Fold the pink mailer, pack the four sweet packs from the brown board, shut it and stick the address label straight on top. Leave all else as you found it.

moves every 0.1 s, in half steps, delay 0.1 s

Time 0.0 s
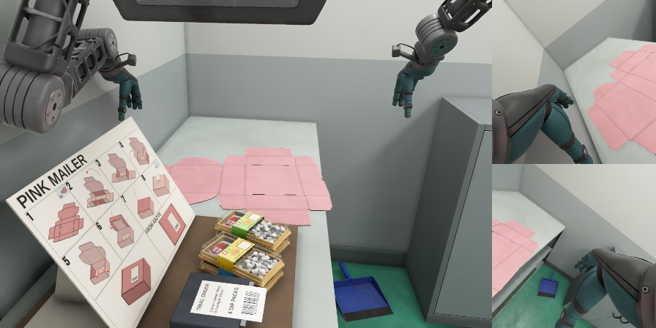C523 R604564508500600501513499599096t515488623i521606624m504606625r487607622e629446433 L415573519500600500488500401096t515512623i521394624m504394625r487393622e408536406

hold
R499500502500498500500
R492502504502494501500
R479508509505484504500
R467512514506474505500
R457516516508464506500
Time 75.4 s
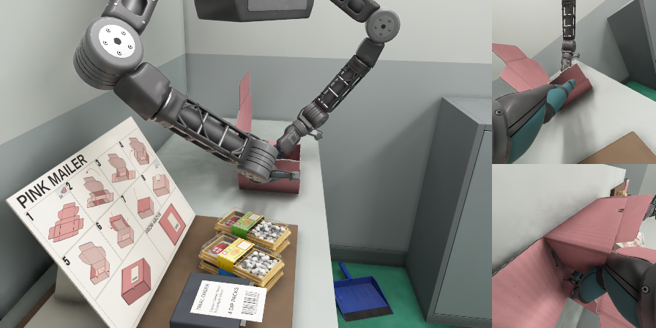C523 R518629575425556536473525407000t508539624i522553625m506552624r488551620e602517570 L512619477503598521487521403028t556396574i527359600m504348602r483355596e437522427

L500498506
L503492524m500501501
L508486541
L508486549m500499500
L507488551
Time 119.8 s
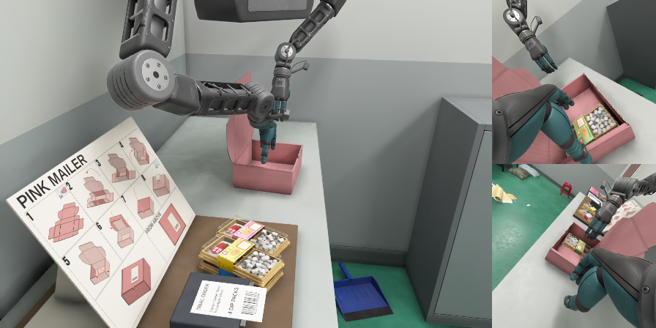C523 R530598598503599515473515405031t515524624i521570625m503569625r487571622e588484645 L514606522502600504477504403096t515509624i521397625m504398625r487397622e445532434

L489492399506500500500
L489494396504502498500
L486498396501506498500
L483502396500510500500
L483504399500510500500
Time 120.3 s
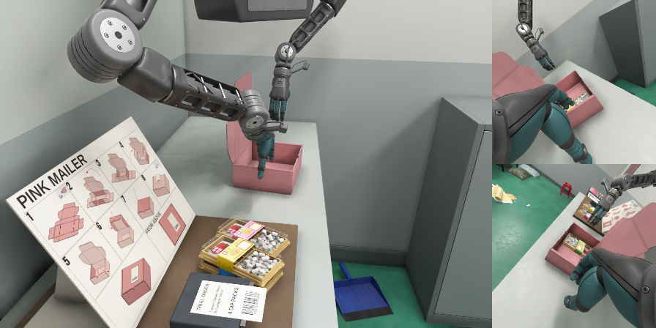C523 R530598598503599515473515405031t515524624i521570625m503569625r487571622e588484645 L510605494503600507473508404096t515509624i521398625m504397625r487397622e434515423

L482504398500510500500
L482504398499510502500
L482504398499512502500
L483506399500512500500
L480506399500510500500
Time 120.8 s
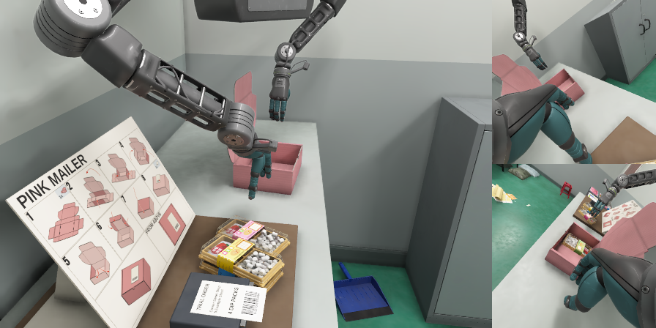C523 R530598598503599515473515405031t515524624i521570625m503569625r487571622e588484645 L506606467503600507463508407096t515509624i521398625m504397625r487397622e425505421

L480504399500510500500
L482504398500512500500
L482504398500512500500
L482504398499510502500
L483504399499510502500
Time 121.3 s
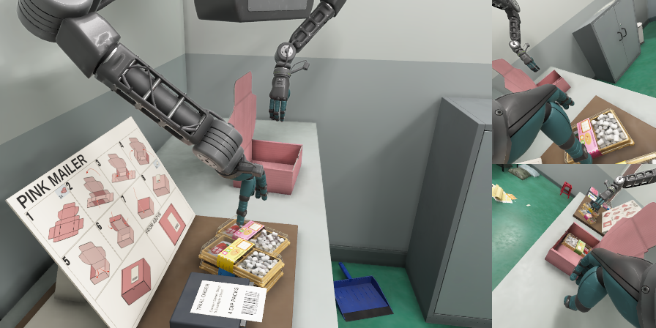C523 R530598598503599515473515405031t515524624i521570625m503569625r487571622e588484645 L500607440503600507454508412096t515509624i521398625m504397625r487397622e420500421

L483504399500510500500
L482504398498512499500
L482504406498510499500
L490502441499506502500
L497500479
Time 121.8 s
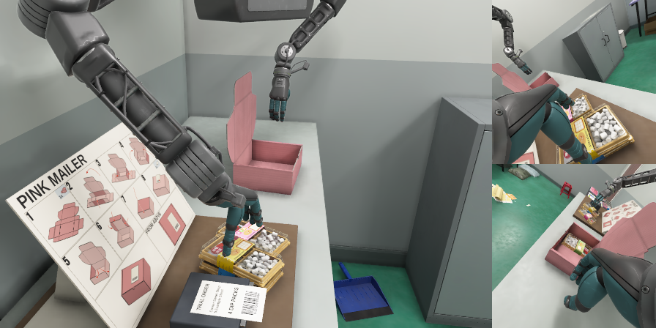C523 R530598598503599515473515405031t515524624i521570625m503569625r487571622e588484645 L496608416504600506447508416096t515509624i521398625m504397625r487397622e421500420

hold
hold
L503516505500506500500
L505534510500512500500
L504542508
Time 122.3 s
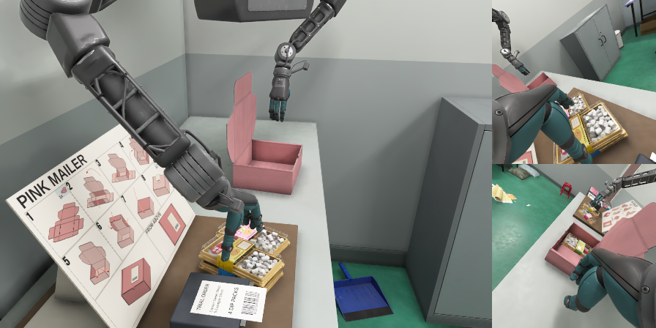C523 R530598598503599515473515405031t515524624i521570625m503569625r487571622e588484645 L497611416504600506443507418096t515509624i521398625m504397625r487397622e421501421

L500538503
L500536500
L500534500
L502522501
hold
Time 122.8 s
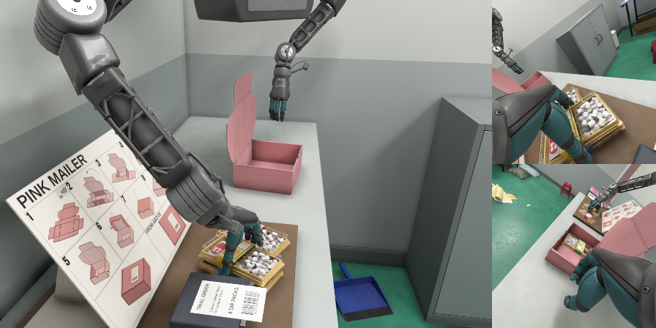C523 R530598598503599515473515405031t515524624i521570625m503569625r487571622e588484645 L497620417504600506442507419096t515509624i521398625m504397625r487397622e425507422

hold
Lt500493500i500503500m500507500r500505500
L500500500t500487500i500510500m500513500r500511500
Lt500488500i500511500m500513500r500511500
Lt500494500i500510499m500505500r500510500
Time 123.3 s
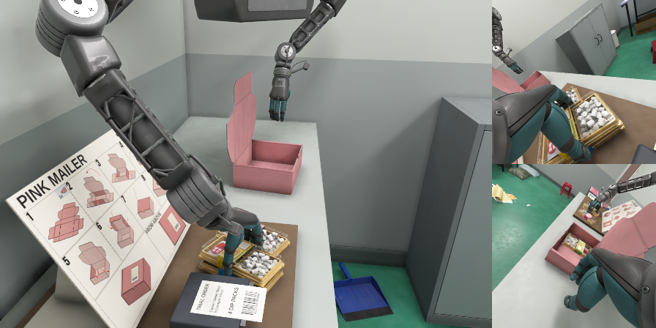C523 R530598598503599515473515405031t515524624i521570625m503569625r487571622e588484645 L497620417504600506442507419076t515499624i521407626m504408625r487407622e425507422

Lt500495500i500504500m500505500r500504500
Lt500497500i500499500m500501500r500505500
Lt500493500i500501500m500502500r500505500
Lt500493500
Li500503500
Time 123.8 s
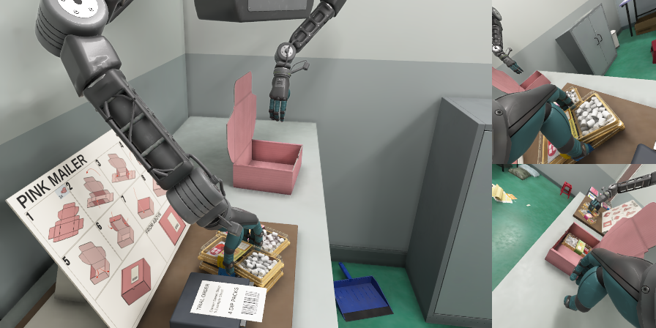C523 R530598598503599515473515405031t515524624i521570625m503569625r487571622e588484645 L497620417504600506442507419069t516494624i521411625m504411625r487413622e425507422

Lt500493500i500503500m500502500r500503500
Li500503500r500504500
Lm500502500
Lt499496500m500502500
Lr501503500
Lt499497500
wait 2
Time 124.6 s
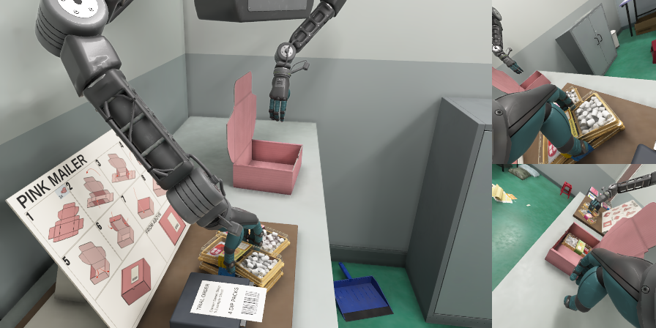C523 R530598598503599515473515405031t515524624i521570625m503569625r487571622e588484645 L497620417504600506442507419065t515493624i521412625m504413625r488415622e425507422

Lt499497500i500501500
hold
Lt500498500
hold
L500480500
L500448500
L504438520500498500500t499497500
L509456557500492500500
L516478592501488498500
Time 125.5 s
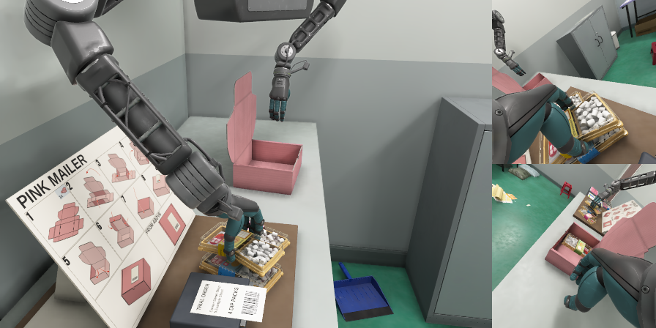C523 R530598598503599515473515405031t515524624i521570625m503569625r487571622e588484645 L498611420504600506443507418066t516494624i521412625m504414625r488416622e420500421

L517488606501486498500
L517492609500486500500
L519492611500486500500
L519492611500484500500
L519492611503484500500
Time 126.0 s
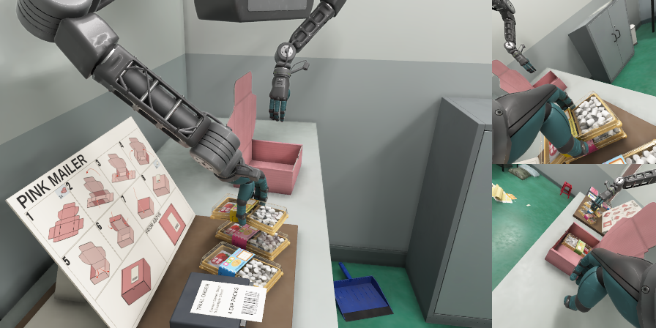C523 R530598598503599515473515405031t515524624i521570625m503569625r487571622e588484645 L502608448504600506454507411066t516494624i521412625m504414625r488416622e421501421

L519492611503486500500
L520492609500486500500
L517492609500484500500
L519492611500486500500
L519492611500486500500
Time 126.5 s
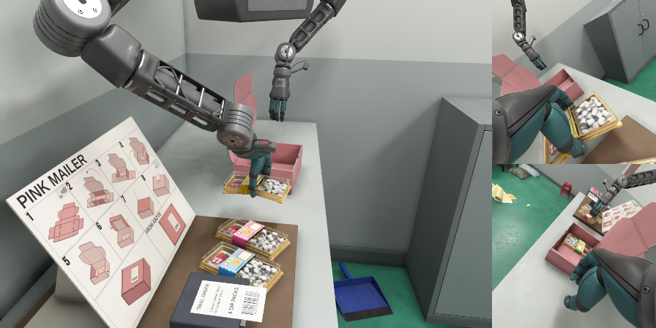C523 R530598598503599515473515405031t515524624i521570625m503569625r487571622e588484645 L507606478503600507467507406066t516494624i521412625m504414625r488416622e429509421

L519492611501486498500
L519494611503488500500
L519498611502494501500e544560529
L519500611
L519500611
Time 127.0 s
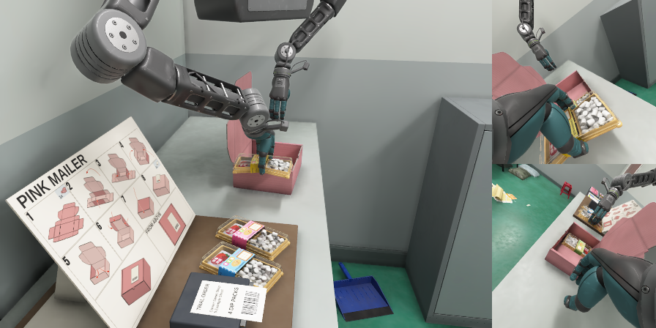C523 R530598598503599515473515405031t515524624i521570625m503569625r487571622e588484645 L512604507502600508476508403066t516494624i521412625m504414625r488416622e442524427

L520500609
L520500609
L520500609e538564569
L520500609
L519506608504500498500
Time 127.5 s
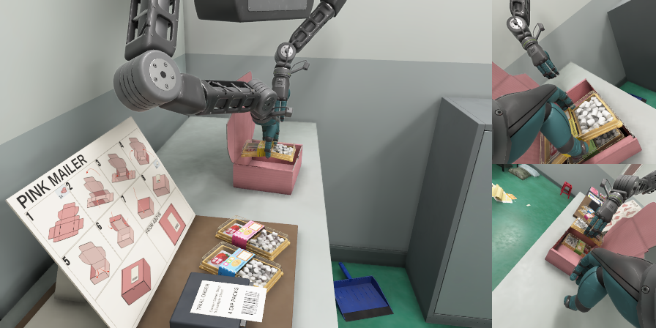C523 R530598598503599515473515405031t515524624i521570625m503569625r487571622e588484645 L518604537502600507476508403066t516494624i521412625m504414625r488416622e453540444

L516514605511500496500
L508516580513500498500
L502508538
L499502507
L500500497501500498500
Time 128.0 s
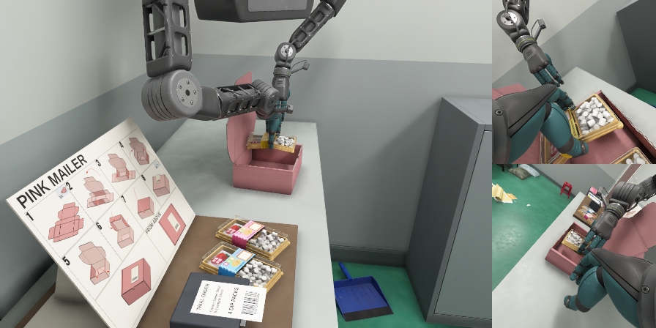C523 R530598598503599515473515405031t515524624i521570625m503569625r487571622e588484645 L520607556503599514476514404066t516494624i521412625m504414625r488416622e458547455

hold
hold
L502532501
L502564504500502500500
L500588506
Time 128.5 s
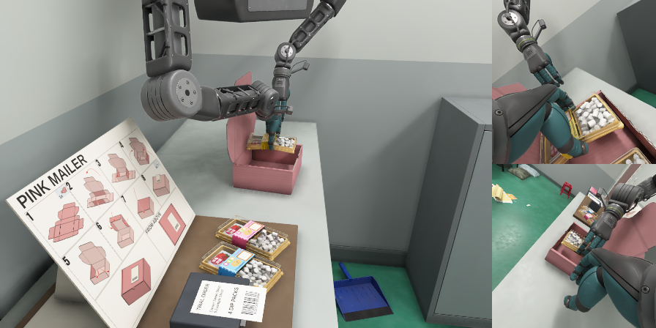C523 R530598598503599515473515405031t515524624i521570625m503569625r487571622e588484645 L521611556504599514476515404066t516494624i521412625m504414625r488416622e459547456

L499592502e511510528
L498574499e509508523
L500544500
L500520500t499500500i500499500m500498500r500499500
Lt499504500i500496500m500494500r500493500
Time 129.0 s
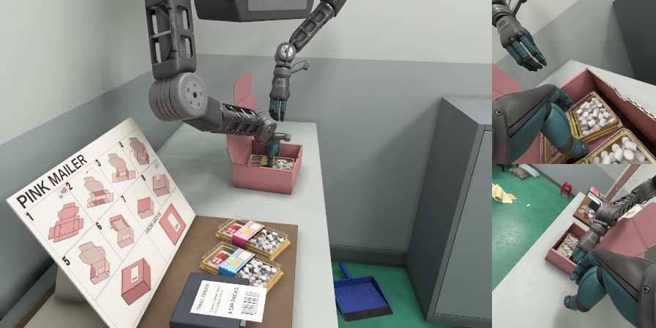C523 R530598598503599515473515405031t515524624i521570625m503569625r487571622e588484645 L521629557504599514475515404066t516494624i521412625m504414625r488416622e461549461

Lt500507500i500494500m500492500r500490500
Lt500506500i500494500r500491499
Lt500505500i500497500
hold
Lt500502500
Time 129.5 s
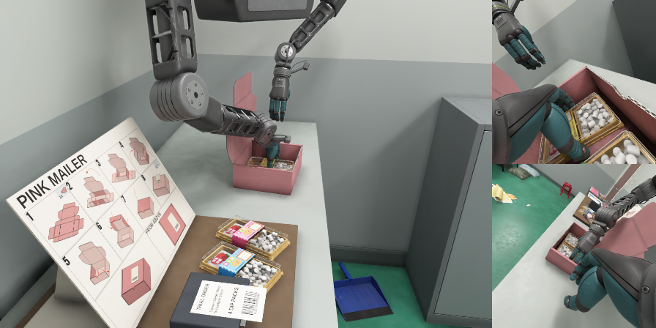C523 R530598598503599515473515405031t515524624i521570625m503569625r487571622e588484645 L521629557504599514475515404081t515502624i521405625m504406625r488404621e461549461

Lm500498500
hold
hold
L500458500
L500414500t500499500
L500394497
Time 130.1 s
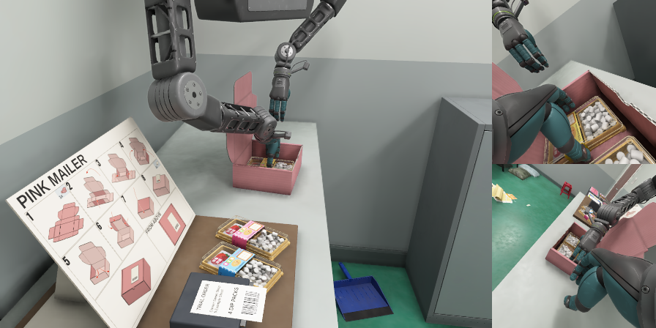C523 R530598598503599515473515405031t515524624i521570625m503569625r487571622e588484645 L520620557504599514475515404083t515503624i521405625m504405625r488404621e459548458

L499402489t500505500i500494500m500494500r500494500
L492438457499500502500t500507500i500493500m500493500r500493500e477480457
L486476417496500502500i500494500
L480494397
L482496395496500502500
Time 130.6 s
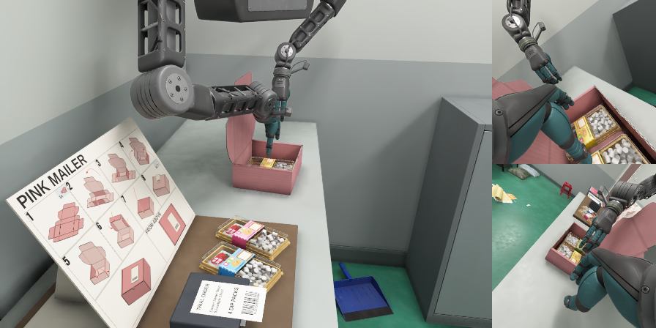C523 R530598598503599515473515405031t515524624i521570625m503569625r487571622e588484645 L518606542504599512475513404096t515509624i521397625m504398625r488397621e453541444

L482496398496500502500
L482496398496500502500
L483494396496500502500e460442445
L483494396496500502500
L483496396497500500500
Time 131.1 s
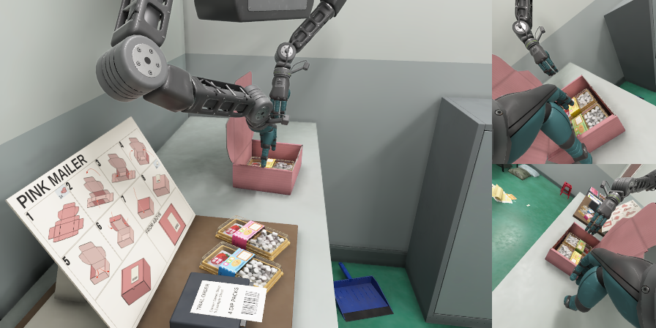C523 R530598598503599515473515405031t515524624i521570625m503569625r487571622e588484645 L513605514502600509475509404096t515509624i521398625m504398625r488397621e443525428

L483500396497504500500
L483506396497508500500
L485512398499514502500
L486514396499516502500
L486514396500516500500
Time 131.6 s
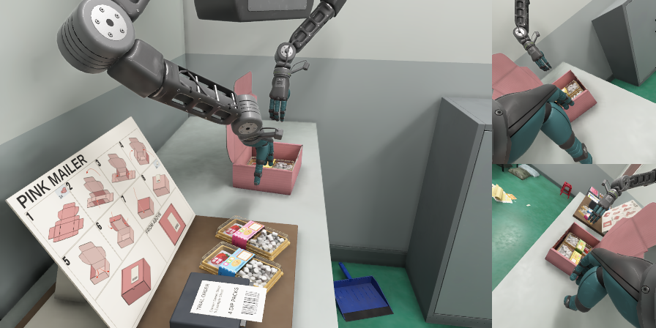C523 R530598598503599515473515405031t515524624i521570625m503569625r487571622e588484645 L509607487502600507466508406096t515509624i521398625m504398625r488397621e432511421

L486514396498516499500
L486514396498516499500
L486516396500516500500
L486516396500516500500
L486514396499516502500
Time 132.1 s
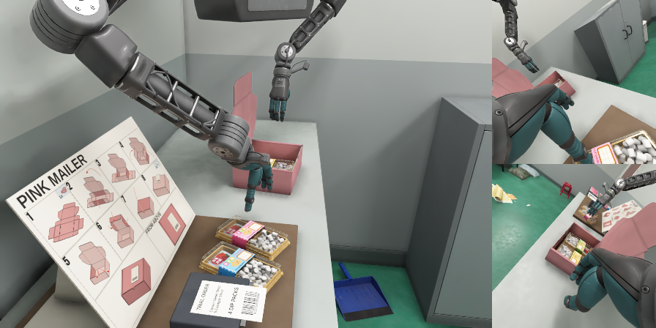C523 R530598598503599515473515405031t515524624i521570625m503569625r487571622e588484645 L505611459504600507453508412096t515509624i521398625m504398625r488397621e424504421

L487512405499516502500
L491508440500510500500
hold
hold
L502500501
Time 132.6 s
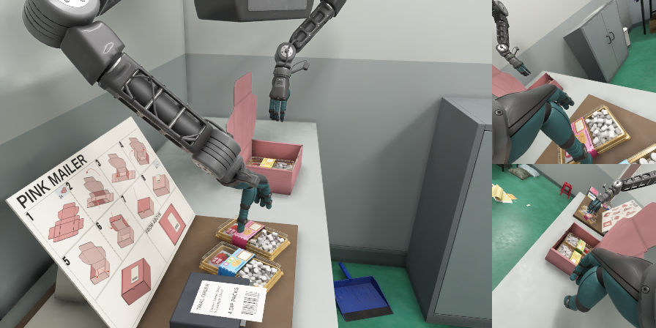C523 R530598598503599515473515405031t515524624i521570625m503569625r487571622e588484645 L503612445504600506446508416096t515509624i521398625m504398625r488397621e422503421

L501504498
L501524498500506500500
L504542498500510500500
L501548498500508500500
L501540498
